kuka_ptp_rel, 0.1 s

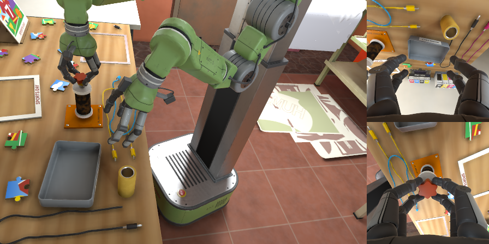R joints -20 12 65 17 142 115 -165, 563 -19 165, 0 0 -100, 84 -54 0, 18, tips 19 -17 145, 18 17 145, -18 15 144, -18 -15 145. L joints 10 11 -1 115 56 -129 -64, 549 233 198, 41 -11 -91, 25 97 0, 88, tips 18 52 147, 18 -52 147, -18 -52 147, -18 52 147. Torso joints 814. Base. Camera 737 692 706, -47 -55 -68, -85 50 18

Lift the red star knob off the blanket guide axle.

R: PTP_REL {A1 0.00, A2 -0.01, A3 0.06, A4 0.00, A5 -0.04, A6 0.07, A7 -0.04}
R: GRIP(3.0)
R: SET_thumb({thumb_x 0.0, thumb_y -2.0, thumb_z 1.5})
R: SET_index({index_x 0.0, index_y 2.5, index_z 2.0})
R: SET_middle({middle_x 0.0, middle_y 2.5, middle_z 1.5})
R: SET_ring({ring_x 0.0, ring_y -3.0, ring_z 2.0})
L: GRIP(87.9)
